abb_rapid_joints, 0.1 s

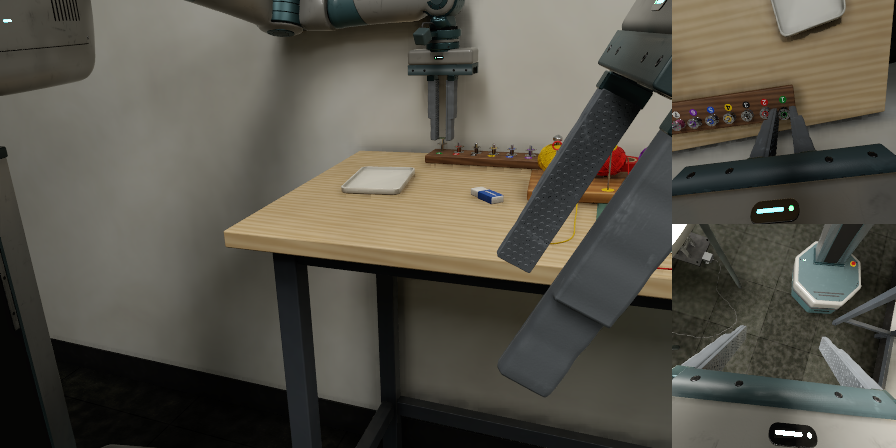R joints 88 37 -97 59 -76 108 -152, 639 -368 142, -47 2 -88, 8 100 -2, 128. L joints 53 62 -53 85 74 -92 89, 593 541 53, 0 0 -100, -95 31 0, 20. Torso joints 717. Base. Camera 593 -671 289, -18 93 -33, 98 17 -6
T_ROB_R: MoveAbsJ [88.0,36.6,-96.5,58.6,-75.5,107.7,-152.0], vmax, fine, tool0;
T_ROB_R: g_MoveTo 128.0;
T_ROB_L: MoveAbsJ [53.0,62.5,-53.0,84.7,73.6,-91.6,88.7], vmax, fine, tool0;
T_ROB_L: g_MoveTo 19.6;
Set_torso [717.2];
Set_base [0.0,0.0,0.0];

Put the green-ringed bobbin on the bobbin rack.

T_ROB_L: MoveAbsJ [52.3,62.3,-53.1,84.4,73.4,-90.8,88.6], vmax, fine, tool0;
T_ROB_L: g_MoveTo 15.8;
Set_base [-0.1,0.2,0.0];
